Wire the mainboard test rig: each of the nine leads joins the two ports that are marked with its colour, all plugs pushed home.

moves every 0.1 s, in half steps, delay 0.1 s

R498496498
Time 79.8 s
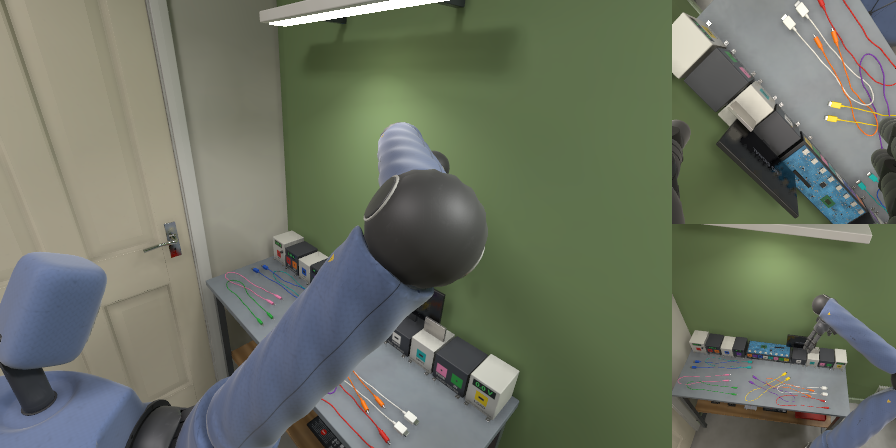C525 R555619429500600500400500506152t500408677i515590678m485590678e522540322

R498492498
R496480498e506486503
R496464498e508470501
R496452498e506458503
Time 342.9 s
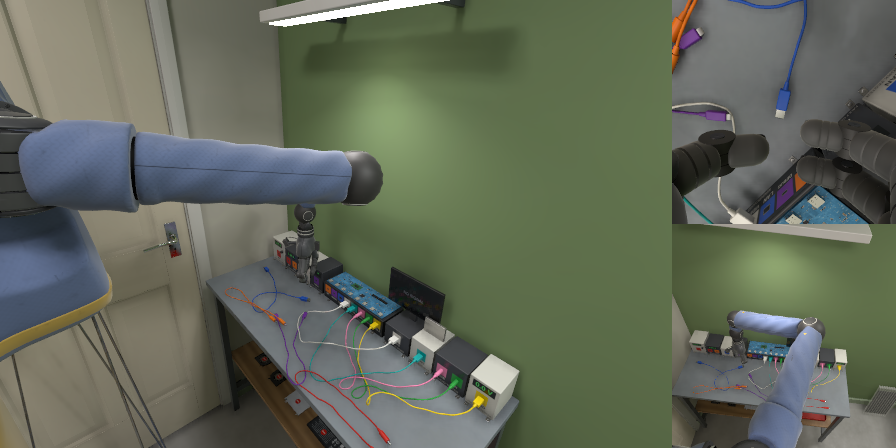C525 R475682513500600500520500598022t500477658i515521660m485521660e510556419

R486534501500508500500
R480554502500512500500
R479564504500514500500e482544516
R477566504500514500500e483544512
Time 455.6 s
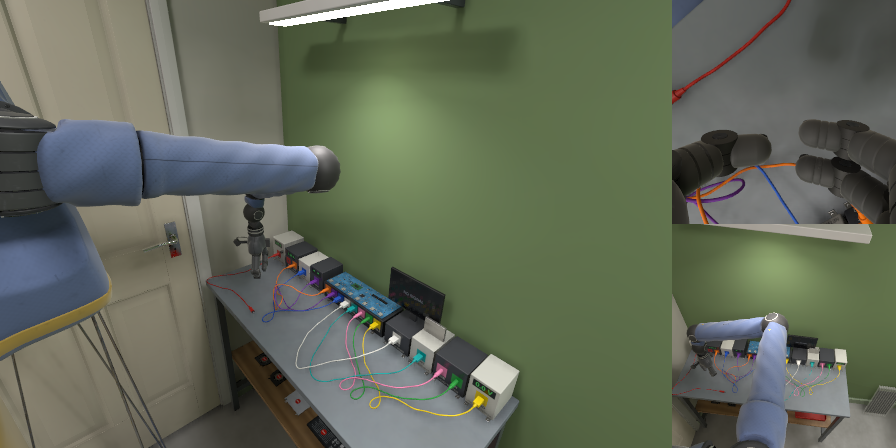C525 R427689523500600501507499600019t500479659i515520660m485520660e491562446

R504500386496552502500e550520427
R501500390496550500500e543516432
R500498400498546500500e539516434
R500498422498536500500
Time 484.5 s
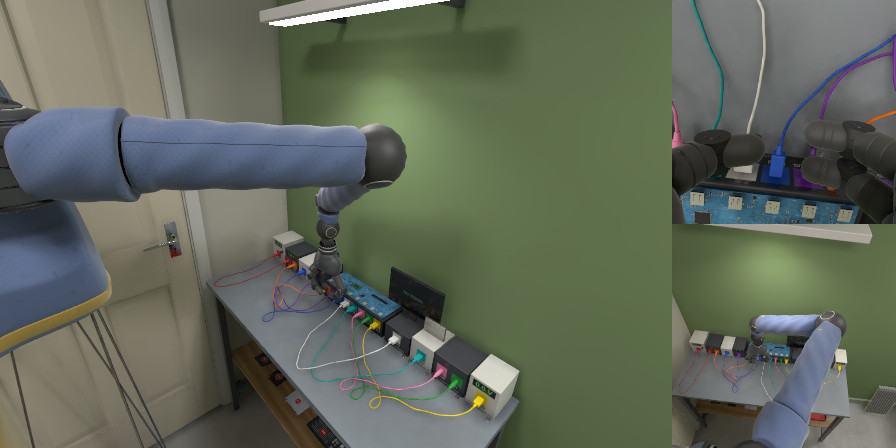C525 R496687492500600501429500570028t500474658i515524660m485525660e517540404

R496474496t500497500i500504500m500503500
R493450489502502498500
R492422483504504496500i500503500e513454469
R488402477505504494500
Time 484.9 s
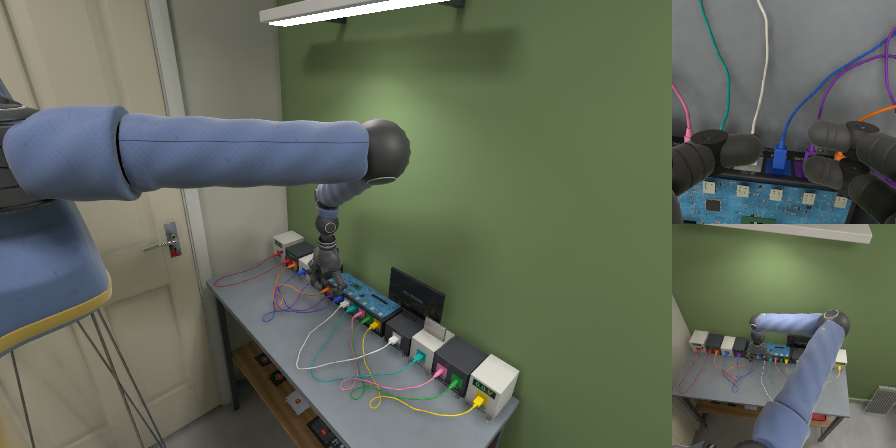C525 R495680491501600502429499571033t500472658i515527660m485527660e518537401

R489386475505504494500
R489382475505506494500e509436455
R489380475503506494500e507432454
R487378474503506494500e505434452
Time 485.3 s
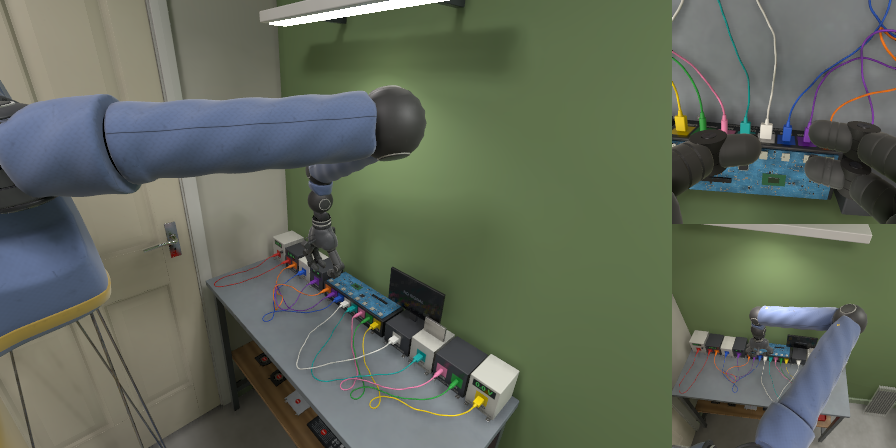C525 R493656485506600506432499573034t500471658i515528660m485528660e521523390

R487380474505506494500e501438452
R489376475505504492500e499438452
R487378472503504494500e497440453
R487376474503506494500e492434459
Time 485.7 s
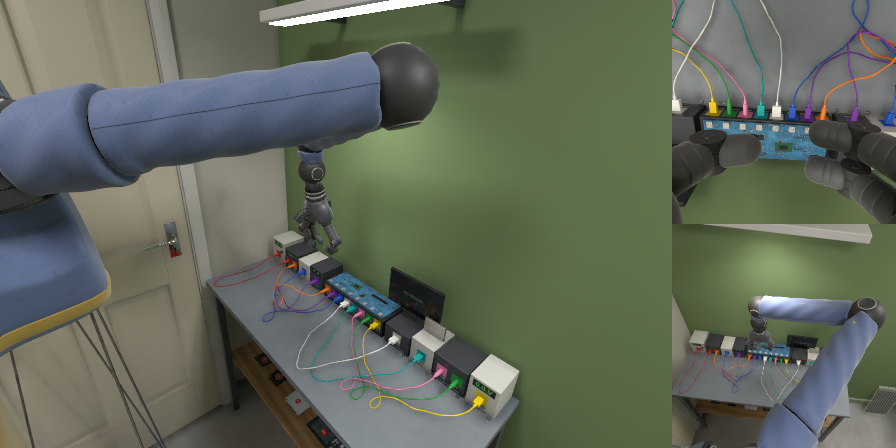C525 R491630480511599511435499576034t500471658i515528660m485528660e521509380

R487378474503506494500
R487380474503506494500
R488388477503506494500e488446463
R490400479503504494500e485446468
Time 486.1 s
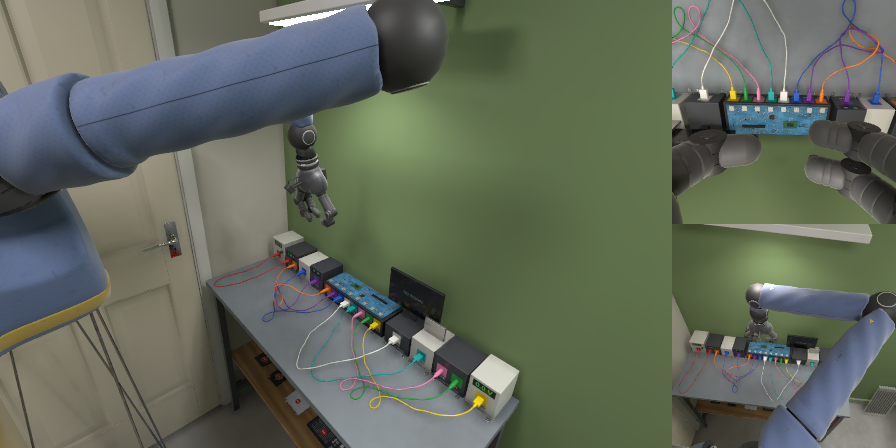C525 R489604474516598513438499579034t500471658i515528660m485528660e520495370

R491422485501504494500e484444476
R491448489e484448482
R494472497e489468489
R496488500500500500500e497492492
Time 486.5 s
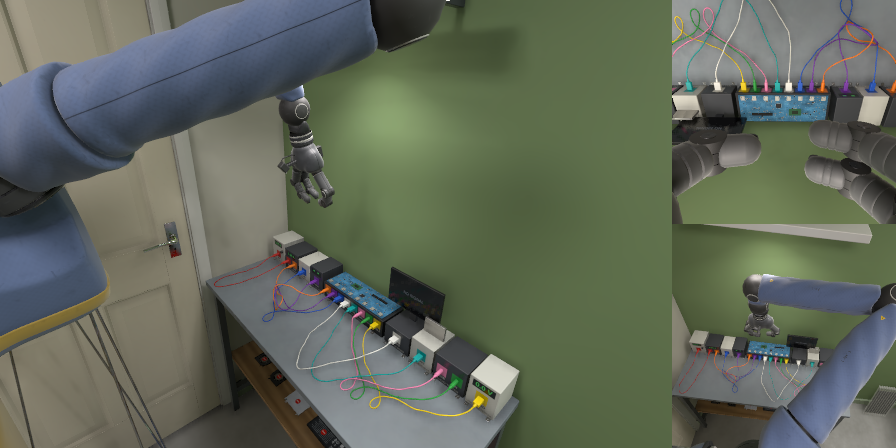C525 R488590471519597515440500580034t500471658i515528660m485528660e516483365

hold
hold
R484510514t500503500i500497500m500497500e494488521
R470522535498498502500t500505499i500497499m500497499e487476551
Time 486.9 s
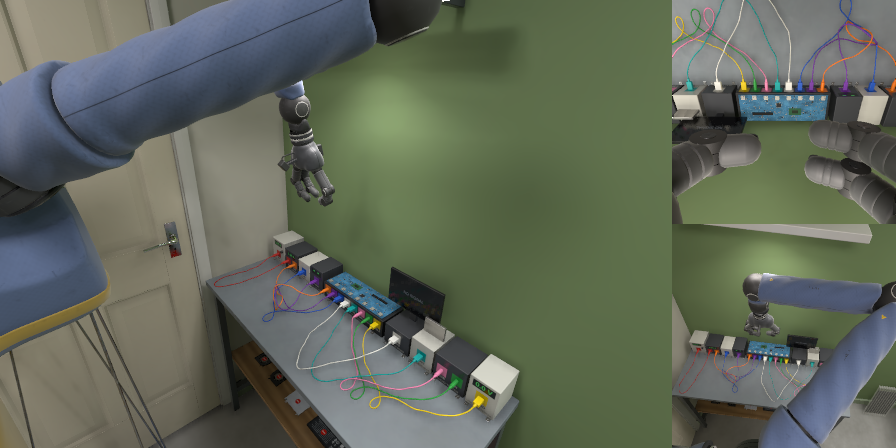C525 R488590471519597515440500580034t500471658i515528660m485527660e515481364

R454536558496498504500t500502500i500497500m500497500e488488579
R444548571496496504500t500504499i500497499m500497499e490510595
R440556578498496504500t500498500i500500501m500500501e491526604
R435558582497496506500t500499500e489532607
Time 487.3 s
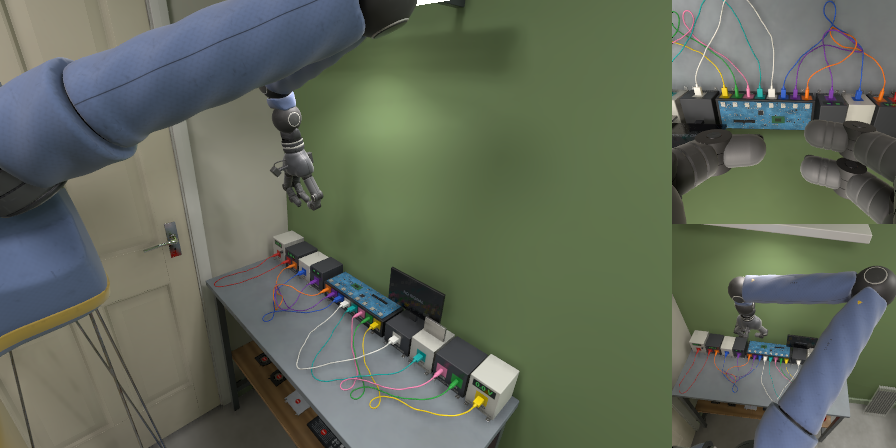C525 R479599485517598512438501579026t500476658i515524660m485524660e512478382

R435558584497496506500t500498501i500501500m500501500e482536611
R433560584497496506500t500500501e479540608
R433560584497496506500e475546606
R433560586497496506500e471550604
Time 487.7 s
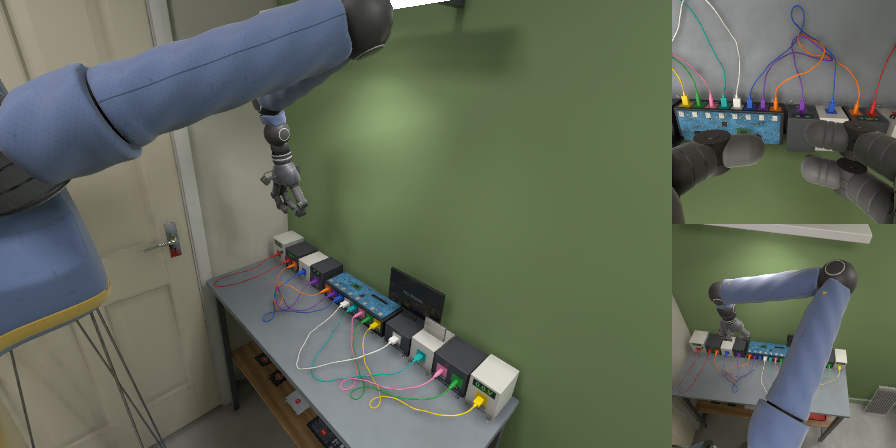C525 R465613503512599509436501577028t500474659i515525660m485525660e507484408

R433560586498496504500e465550603
R433560586498494504500e459550600
R435560586497494506500e456554596
R435560586497496506500e452556592
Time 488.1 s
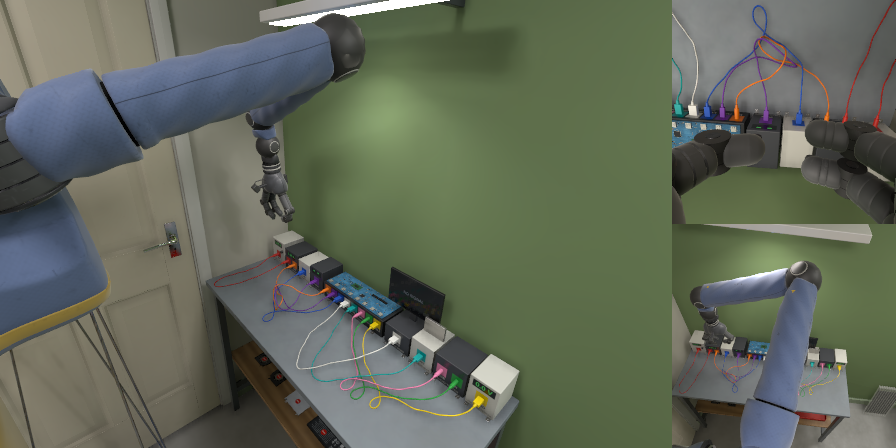C525 R451627522508599506433501574028t500474659i515525660m485525660e498493432

R435560586500496504500e449556587
R433560586500496504500e443560587
R435560586498496504500e437564586
R435560586498496504500
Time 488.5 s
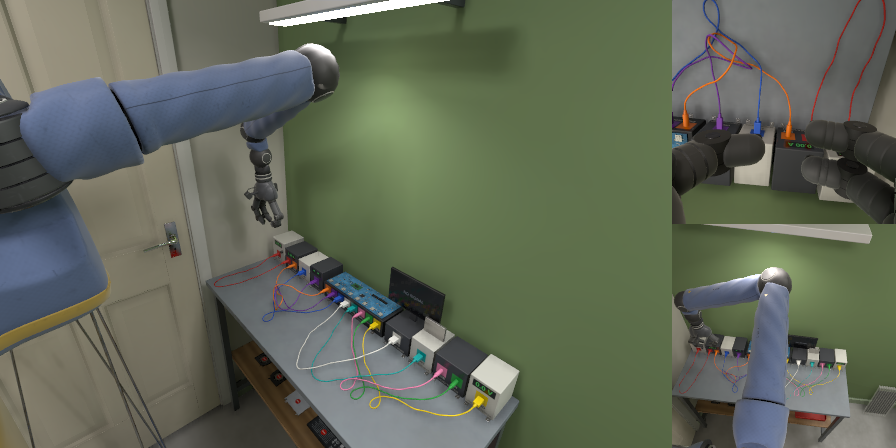C525 R435642543504600502431501572028t500474659i515525660m485525660e482508457

R439560582498496504500e438576570
R448562575500496504500e437574564
R461566566500498504500
R474566558500498502500
